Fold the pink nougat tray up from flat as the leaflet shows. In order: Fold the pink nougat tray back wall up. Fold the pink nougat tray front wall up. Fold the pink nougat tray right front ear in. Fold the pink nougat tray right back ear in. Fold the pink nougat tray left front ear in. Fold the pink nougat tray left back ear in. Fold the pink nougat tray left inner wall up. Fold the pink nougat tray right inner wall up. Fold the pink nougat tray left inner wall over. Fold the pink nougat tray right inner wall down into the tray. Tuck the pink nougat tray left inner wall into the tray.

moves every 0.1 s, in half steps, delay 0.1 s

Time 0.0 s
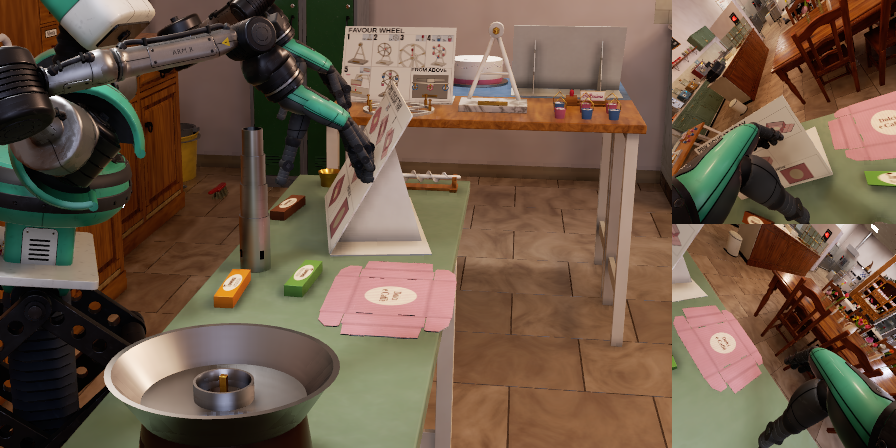C516 R494584614501600500597499525096t515488623i521606624m504606625r487607622l472604602e402548559 L489582722501600500403501474096t515512623i521394624m504394625r487393622l472396602e424558787

hold
Rm500498500
Ri498500500m500481499r500489501l500498501
Ri496500500m500456485r500458494l502476507
Ri495500500m502445462r502437467l506446496
Rm502459456r503450448l507439468
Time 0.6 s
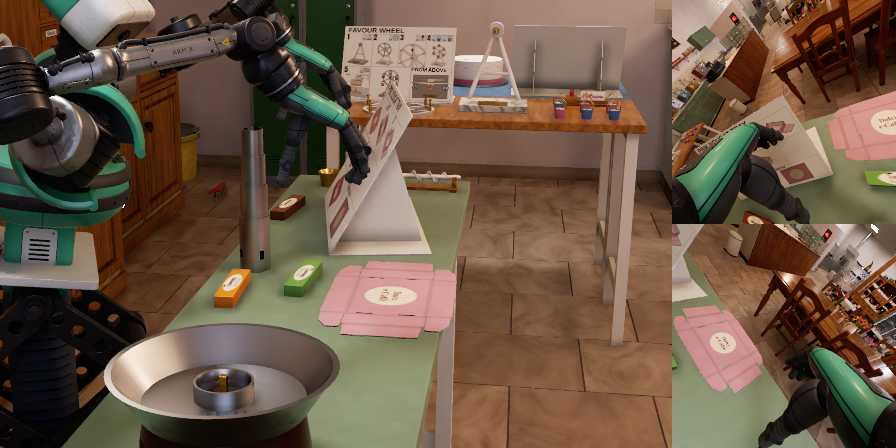C516 R494584614501600500597499525080t515488623i517606624m504561609r488562613l474576609e402548559 L489582722501600500403501474096t515512623i521394624m504394625r487393622l472396602e424558787

Ri498500500m502483469l505462455
Rl501489465
Rm500499494l500500486
Rm500500496r500500495l501500495
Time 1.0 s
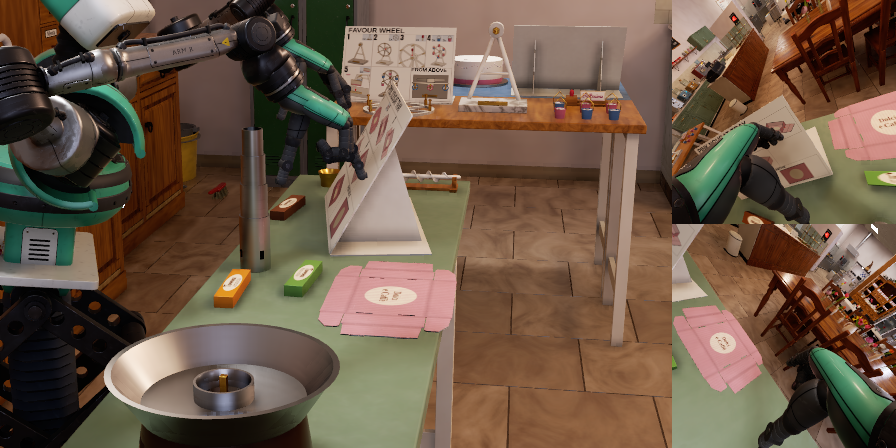C516 R494584614501600500597499525072t515488623i515605624m506544577r490540571l478538563e402548559 L489582722501600500403501474096t515512623i521394624m504394625r487393622l472396602e424558787

Rl501501497 Lm500502500
Rr500501497l500501497 Li498500500m500519499r500511501l500502501
Rl500501499 Li496500500m500544485r500542494l502524507
Li495500500m501555462r502563467l506554496
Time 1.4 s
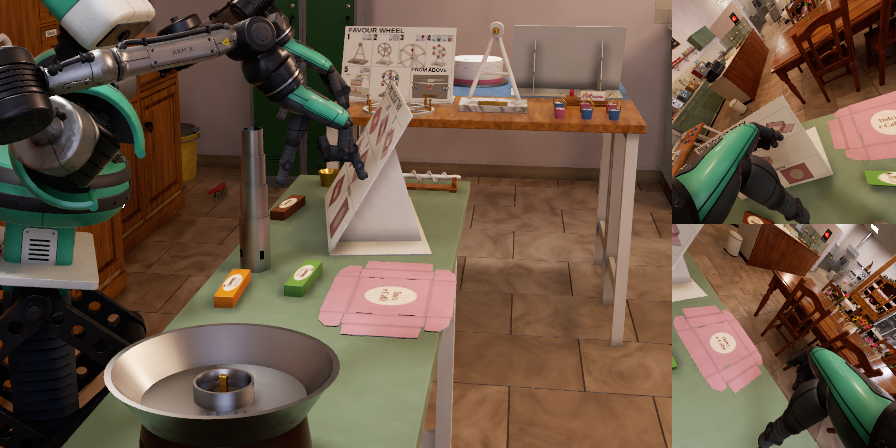C516 R494584614501600500597499525072t515488623i515605624m506544575r490540566l479539560e402548559 L489582722501600500403501474092t515512623i519394624m504417622r487410622l472403606e424558787

Lm502541456r503550448l507561468
Li498500500m502517469r502523457l505538455
Lm501504488l501510466
Lm500501494l500499484
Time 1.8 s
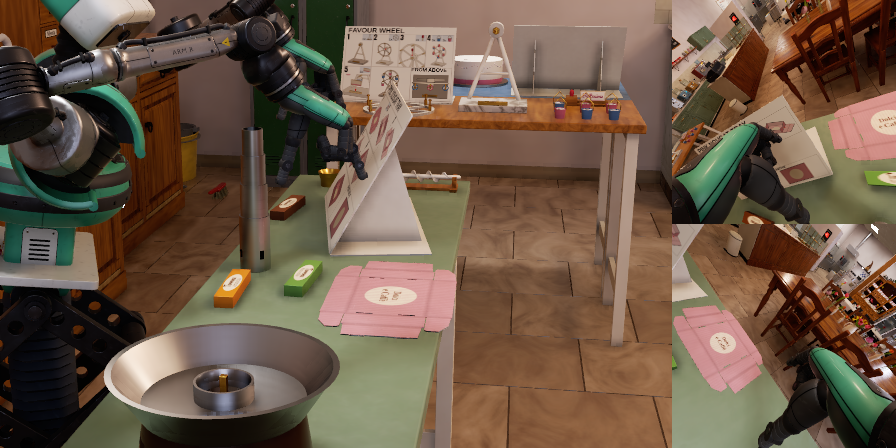C516 R494584614501600500597499525072t515488623i515605624m506544575r490540566l479539560e402548559 L489582722501600500403501474072t515512623i516395624m506456579r490461571l479462566e424558787

Lm500500496r500500498
R500494500 L500494500r500499496l501500497e504504499
R497480500e506500492 L497478500e509510495
R497462500e510494485 L497460500r500500498e513508490
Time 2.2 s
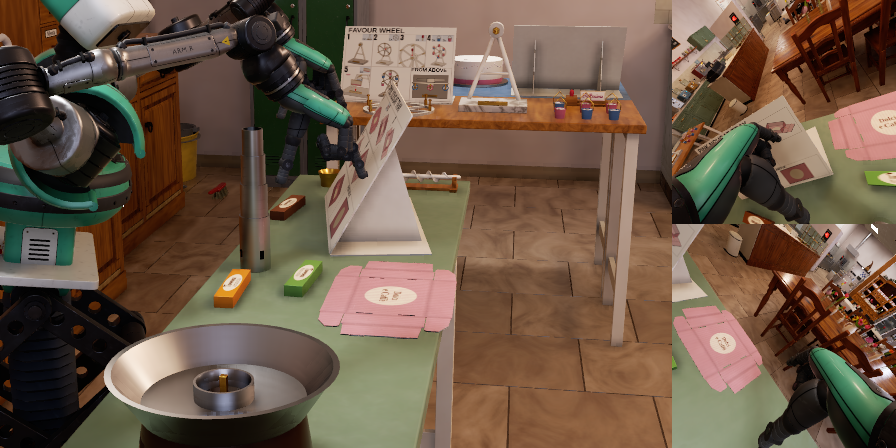C516 R494583614500600500597500525072t515488623i515605624m506544575r490540566l479539560e402548559 L489580722500600500403500474072t515512623i515394624m506456575r490460567l479461560e425559786

R497448497500500497500e513484485 L497448500500500497500r500500499e512500486
R496448498e513476488 L497450500e507492485
R499450501e513470490 L499450499e505482485
R501454501e513468493 L500454500e503480486
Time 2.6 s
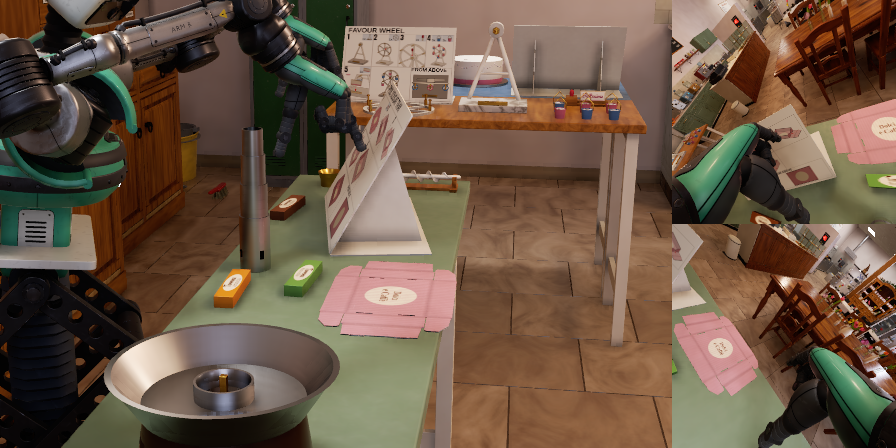C516 R494572614502600500597498525072t515488623i515606624m506544575r490540566l479539560e405544556 L489569722502600500403502474072t515512623i515394624m506456575r490460566l479461560e426557783

R501460501e511470495 L501462501e502480487
R503462500e511472495 L501464501e502482487
R501462501e511472495 L503462500e505486485
R500466500499500501500e510470496 L503466500499500501500e505492482
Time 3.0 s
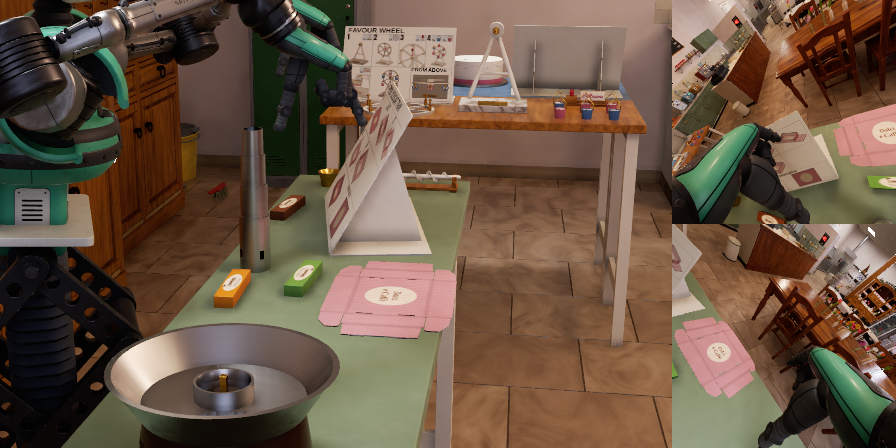C516 R494563614501600500597498525072t515488623i515606624m506544575r490540566l479539560e407538555 L489560722502600500403502474072t515512623i515394624m506456575r490460566l479461560e427553780

R500480500e506472497 L501482501e503502486
L501496501e505512487
R501502501
hold
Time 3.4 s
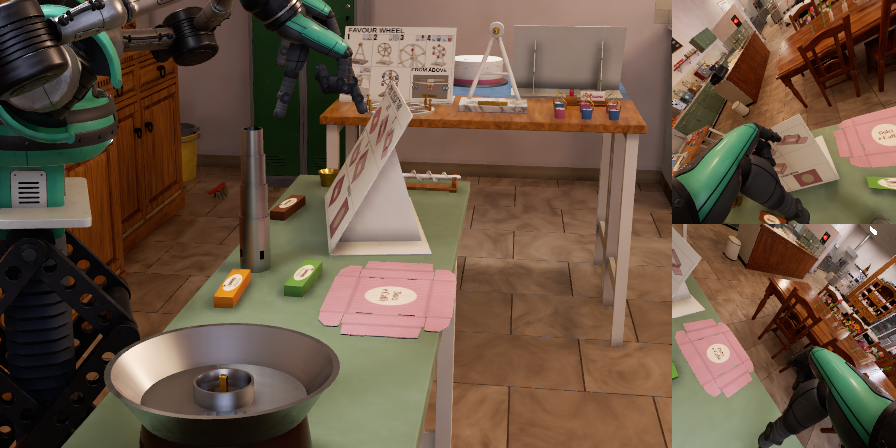C516 R494561614501600500597499525072t515488623i515606624m506544575r490540566l479539560e408534554 L489558722501600500403501474072t515512623i515394624m506456575r490460566l479461560e427554778

hold
hold
B501500496
B504499483
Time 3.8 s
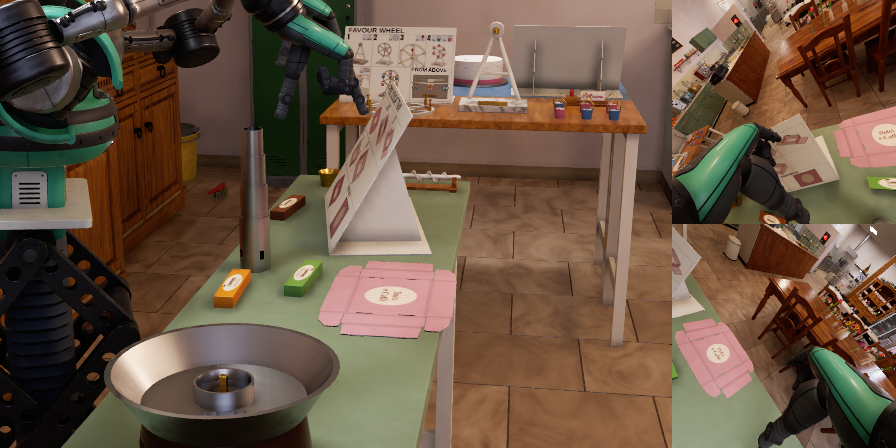C516 R494561613501600500597499525072t515488623i515606624m506544575r490540566l479539560e407534554 L490558722501600500403501475072t515512623i515394624m506456575r490460566l479461560e428555778

B507497465
R504500499501500501500 L504500499501500501500 B510496451
B511496446
B510497451
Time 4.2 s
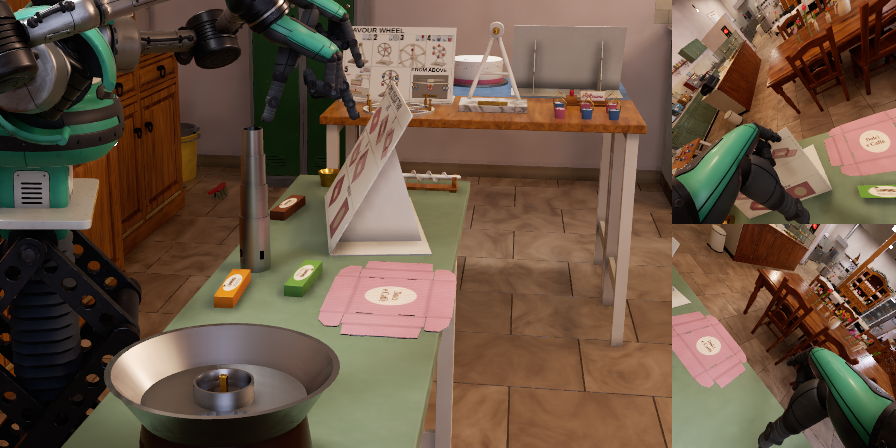C516 R490561599500600500599500512072t515488623i515606624m506544575r490540566l479539560e396534551 L499558707500600500401500487072t515512623i515394624m506456575r490460566l479461560e444555770

B507498466
R494496503 B503499484
hold
hold
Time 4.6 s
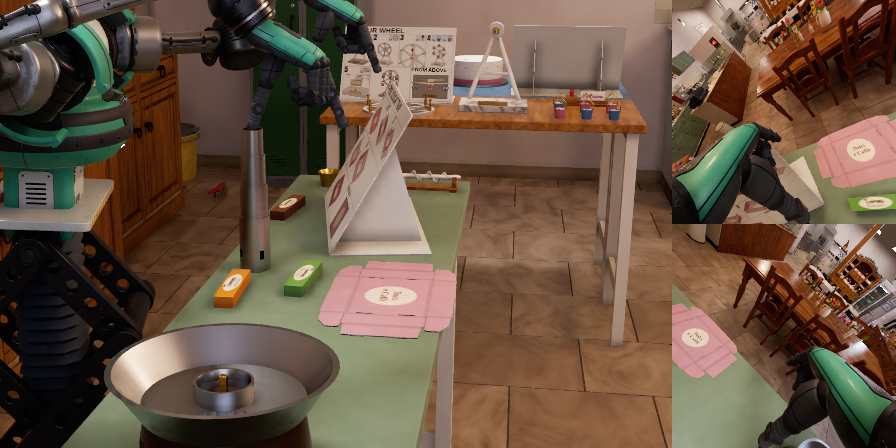C516 R486561592500600500600500506072t515488623i515606624m506544575r490540566l479539560e390534550 L502558699500600500400500493072t515512623i515394624m506456575r490460566l479461560e452554766

hold
hold
hold
hold
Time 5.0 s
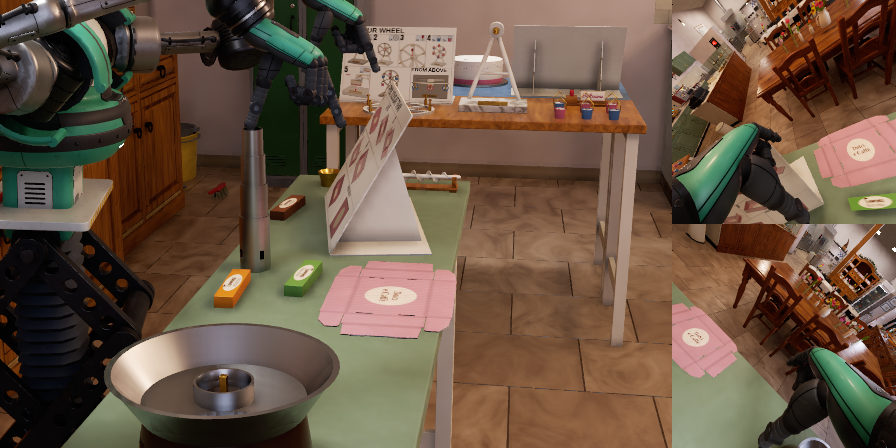C516 R486561592500600500600500506072t515488623i515606624m506544575r490540566l479539560e390534550 L502558699500600500400500493072t515512623i515394624m506456575r490460566l479461560e452555766

hold
hold
R500492500t500506501i500495501
R500486500t500511501i500489501
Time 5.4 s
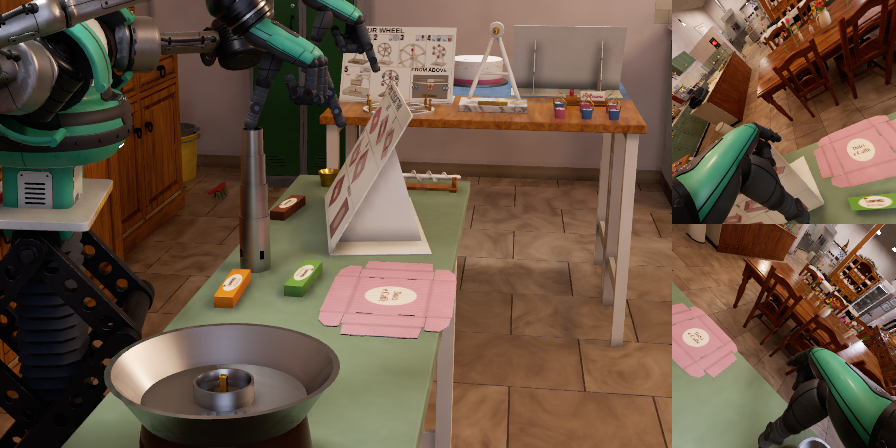C516 R486560592501600500600499506070t515489623i515604624m506544575r490540566l479539560e390534550 L502558699500600500400501493072t515512623i515394624m506456575r490460566l479461560e452555766

R500488500t500512501i500488501
Rt500511499i500487495
Rt500510494i500487487
Rt500512485i500487483
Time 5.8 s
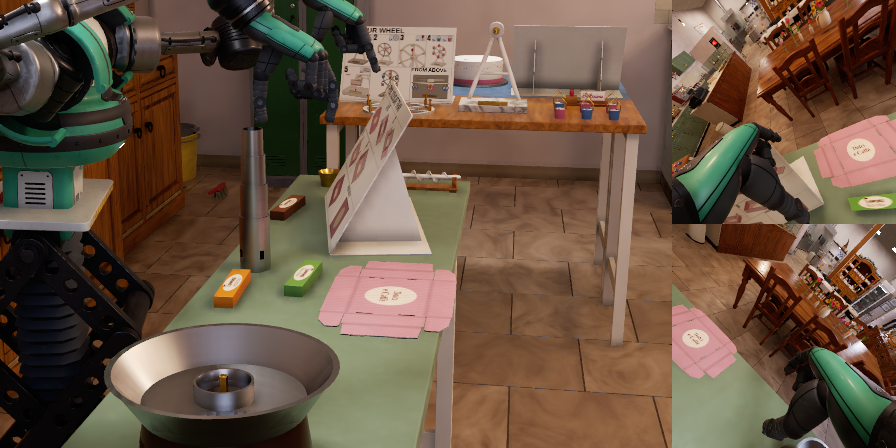C516 R486559592500600500600500506047t515503624i516587623m506544575r490540566l479539560e391535550 L502558699500600500400500493072t515512623i515394624m506456575r490460566l479461560e452555766

Rt501511484i501490488
Rt500509488i501490495
Rt501511495i501491499
R503502500503500500500t501509498i501495500
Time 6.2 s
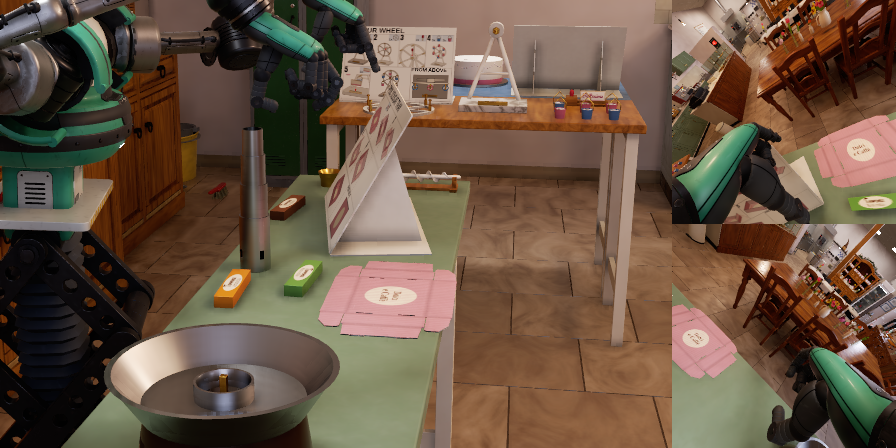C516 R486559592500600500600500506024t516519607i517571608m506544575r490540566l479539560e391535550 L502558699500600500400500493072t515512623i515394624m506456575r490460566l479461560e452555766

R509506497506500500500t501504500i501498500
R520512495511500503500i500499500e517520495
R530520494515500505500e531536492
R543532495521500505500e540546492
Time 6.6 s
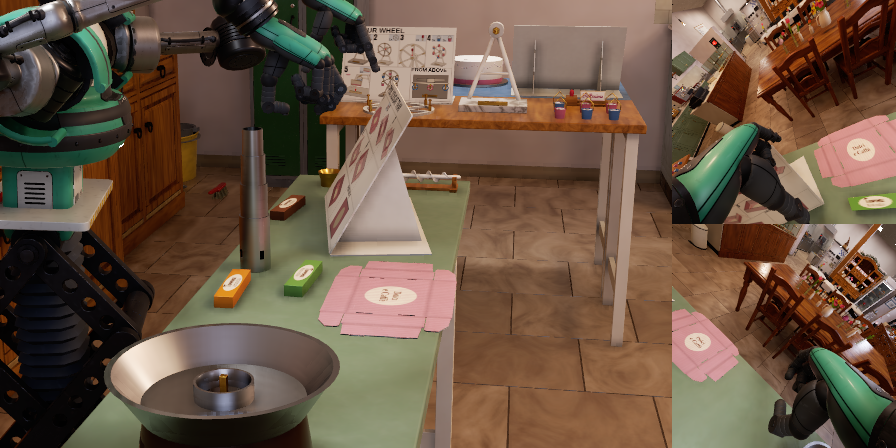C516 R490561592498600508600501506018t517523607i517569608m506544575r490540566l479539560e394539549 L502558699501600500400501493072t515512623i515394624m506456575r490460566l479461560e452555766

R554544498525500506500t500502499i501497499m500500499r500500499l500500499e544548494
R562556504528498509500i500500499m501500500e557552499
R566570514528496512500t500502500i500501500m501500500e568558504
R571586529525496515500m500500501e578560512
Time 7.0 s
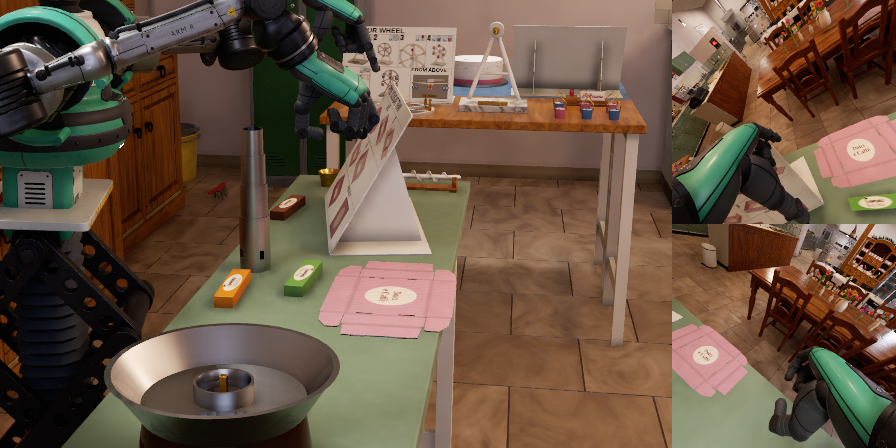C516 R500571592493597525600505508016t517525606i517568607m507544574r490540566l479539559e402547548 L502558699501600500400501493072t515512623i515394624m506456575r490460566l479461560e452554766

R577596543522494515500m499500500e584556522
R576604560518490516500e593552533
R572612575514488517500e597546543
R567614588508488517500e599536555
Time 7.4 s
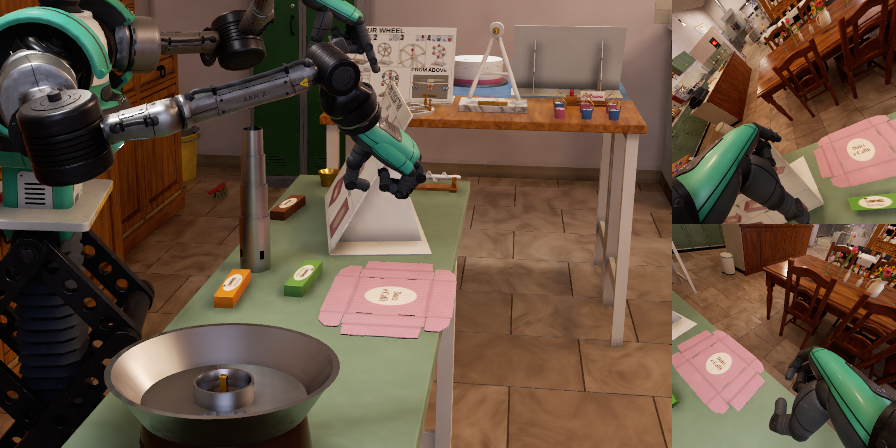C516 R517594605477589540597518517016t517525607i517569608m506544574r490540566l479539559e426561555 L502558699501600500400501493072t515512623i515394624m506456575r490460566l479461560e452554766

R560614598500486517500e599528566
R551608600491484514500e596518574
R544598596486482511500e589506581
R539588587481482507500e579500585
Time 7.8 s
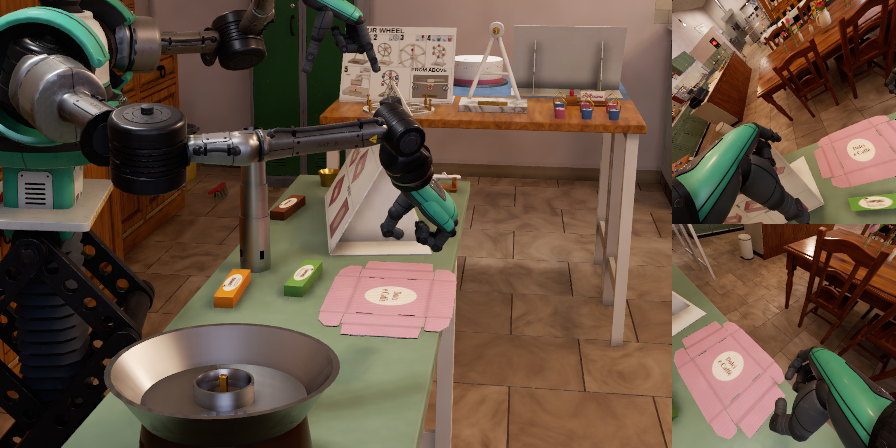C516 R528617625461586533591530528016t517525607i517569608m506544574r490540566l479539559e446566571 L502558699500600500400501493072t515512623i515394624m506456575r490460566l479461560e452555766

R535572577476482501500e571492587
R534558564472484496500e562486585
R534542550470484495500e548482582
R536526538472486491500e539480576
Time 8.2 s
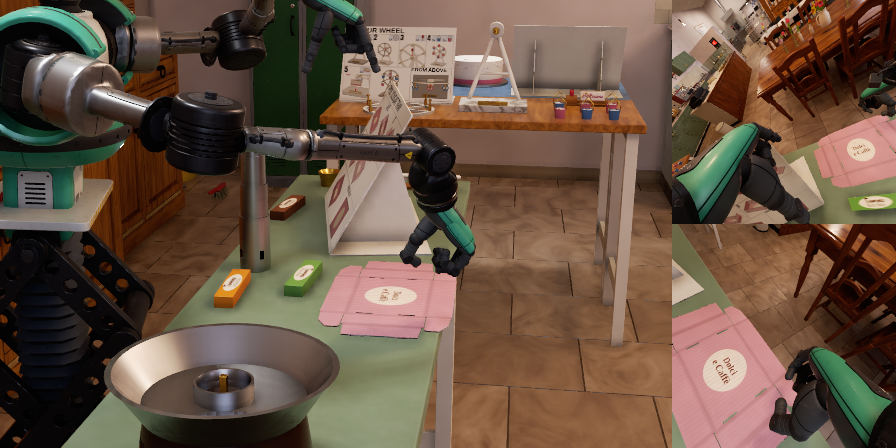C516 R535629637458589514587536533016t517525607i517569608m506544574r490540566l479539559e457564585 L502558699500600500400500493072t515512623i515394624m506456575r490460566l479461560e452555766

R535512528473488489500e531478567
R532502519476490490500e521478557
R527498513479490490500e517482547
R521494510483492491500e508486534
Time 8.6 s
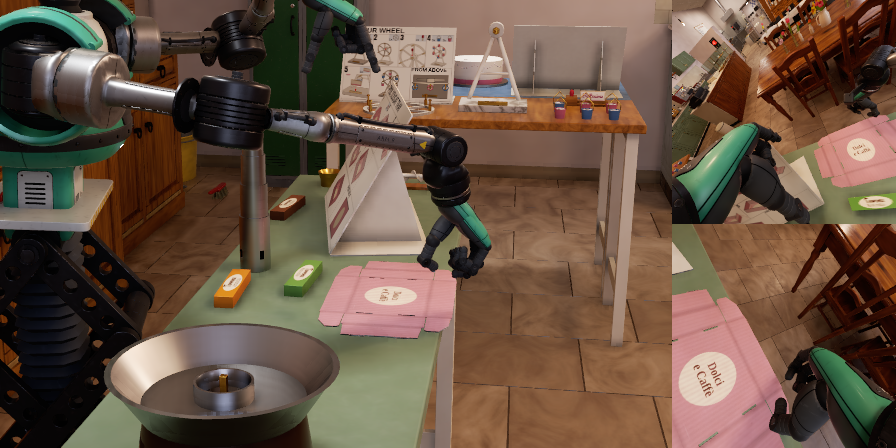C516 R543632642464593492587537534016t517525607i517569608m506544574r490540566l479539559e465559602 L502558699500600500400501493072t515512623i515394624m506456575r490460566l479461560e452554766

R514494506490496493500e509490521
R507496502
R503498500499500499500
hold
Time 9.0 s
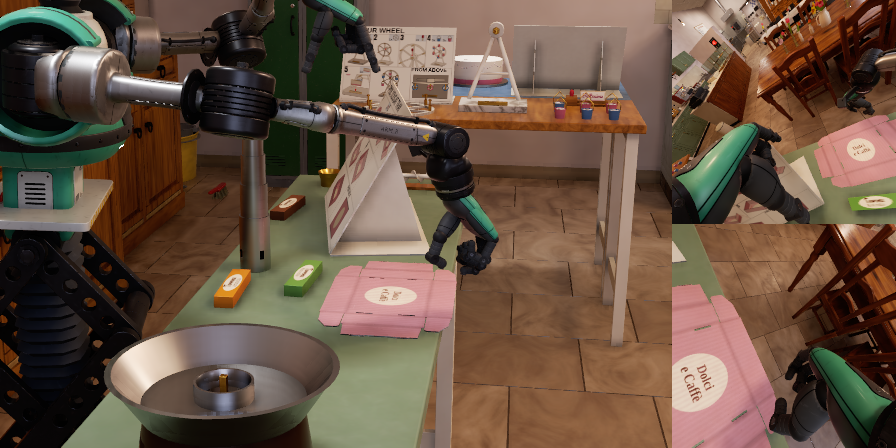C516 R545631643467593487587536534016t517525607i517569608m506544574r490540566l479539559e466558605 L502558699500600500400500493072t515512623i515394624m506456575r490460566l479461560e452555766

hold
hold
L503512494500516500500t500496501i500504501e493498513
L510526488501530499500t500492502i500508502m500500499r500500499l500500499e488498520
L515540483503536500500t500499500i500501500e488510520
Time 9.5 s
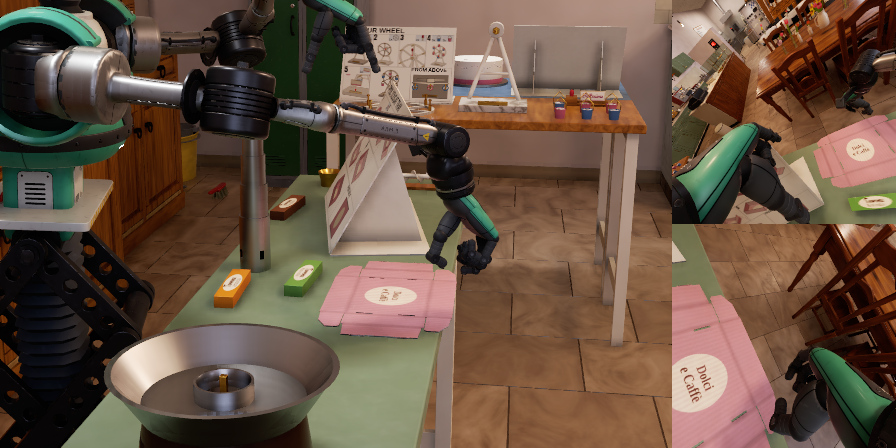C516 R545631643467593487587536534016t517525607i517569608m506544574r490540566l479539559e466558605 L502559699500600500400500497070t515511623i515396624m506456575r490460566l479461560e452554767

L519552479503538500500t499500500i500499500e493524510
L522558476500538500500t500502500e493532507
L522558476501538499500e494536503
L520558475501538499500e497544494
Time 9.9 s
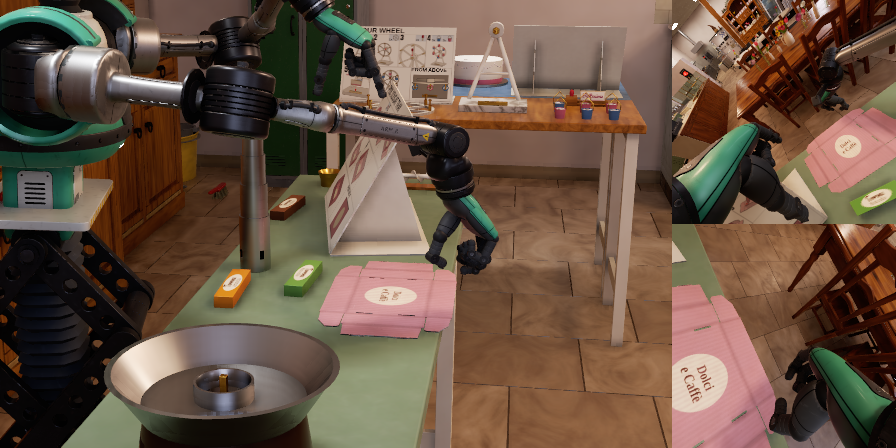C516 R545631643467593487587536534016t517525607i517569608m506544574r490540566l479539559e466558605 L507571694500600502404500528067t515509624i515397625m506456574r490460566l479461559e450560769

L520558475501538499500e497542494
L522558476500536500500
L520558478500536500500
L519558476501538499500
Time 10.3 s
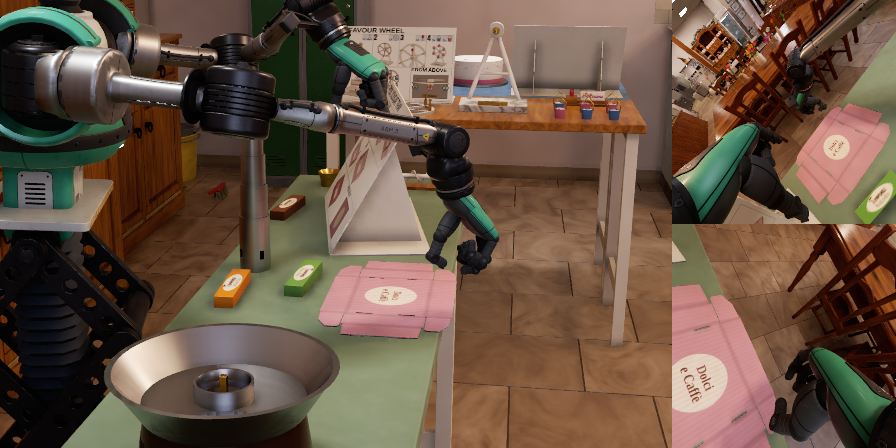C516 R545631643467593487587536534016t517525607i517569608m506544574r490540566l479539559e466558605 L511583689501600504415499552067t515509624i515398625m506456574r490460566l479461559e449567767

L519558476500538497500
L518560478501536499500
L519560479501536499500
L518558478500538500500
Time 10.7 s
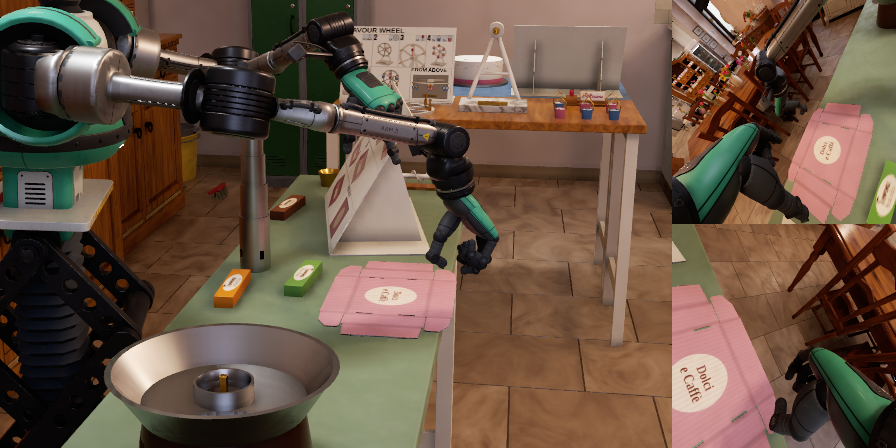C516 R545631643467593487587536534016t517525607i517569608m506544574r490540566l479539559e466558605 L515596684503600505432498574067t515509624i515398625m506456574r490460566l479461559e450573764

L516560479500538500500
L516560479501538499500
L516562482501536499500
L515562483501536499500
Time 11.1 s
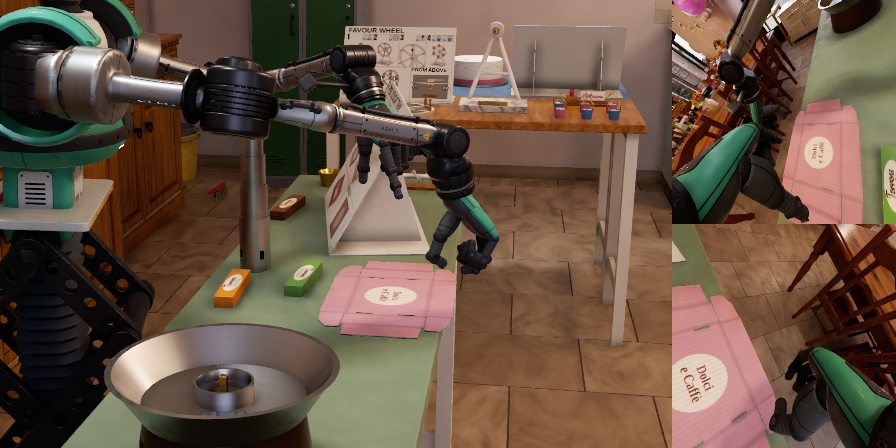C516 R545631643467593487587536534016t517525607i517569608m506544574r490540566l479539559e466558605 L519607680504600505452497588067t515509624i515398625m506456574r490460566l479461559e451576759

L513560485501538499500
L510558485501538499500
L506554489501538499500
L503542494501538499500
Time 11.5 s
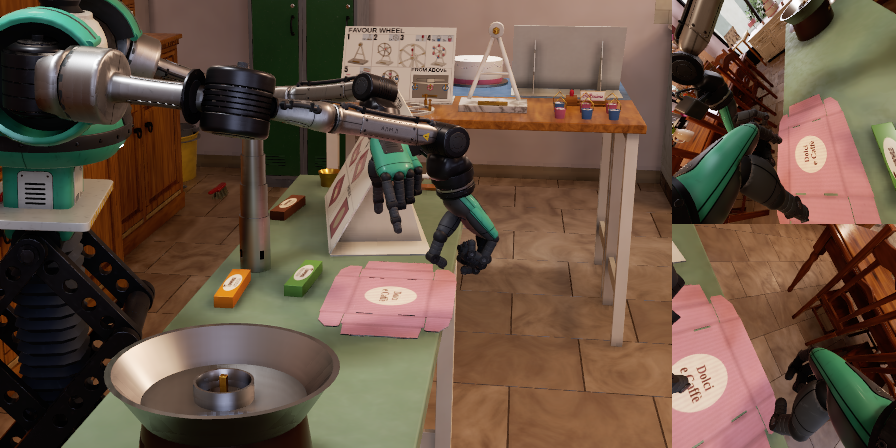C516 R545631643467593487587536534016t517525607i517569608m506544574r490540566l479539559e466558605 L522620677505600506478496597067t515509624i515398625m506456574r490460566l479461559e453579751

L503528497501534499500
L501512499499522499500
hold
hold
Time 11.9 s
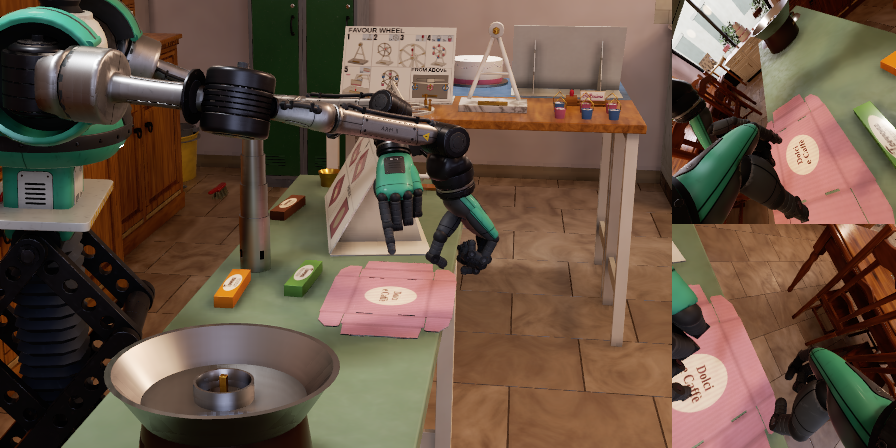C516 R545631643467593487587536534016t517525607i517569608m506544574r490540566l479539559e466558605 L523627676507600504501496600067t515509624i515398625m506456574r490460566l479461559e454580745

hold
hold
R500516500 L500518500503500500500
R501536501 L501538501e499504496
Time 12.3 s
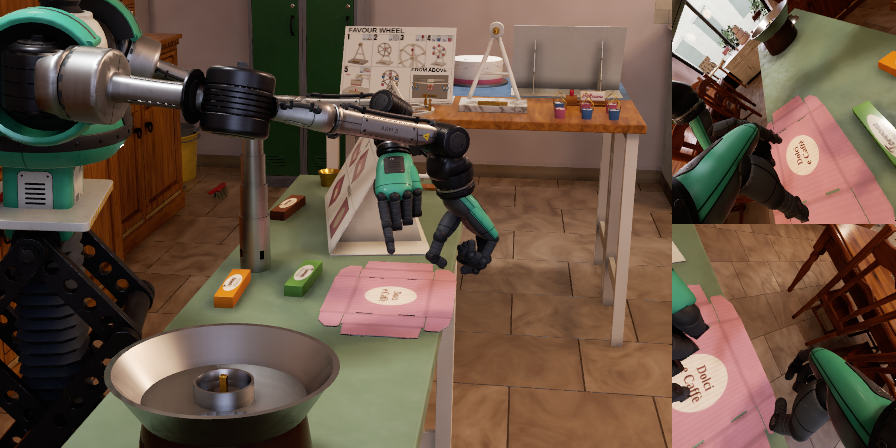C516 R545632643467593487587536534016t517525607i517569608m506544574r490540566l479539559e466559606 L523628676507600505501495600067t515509624i515398625m506456574r490460566l479461559e454580744

R500556503 L503560503500500500500
R503568503 L504570504
R503566503 L501570501
R501554501 L501558501
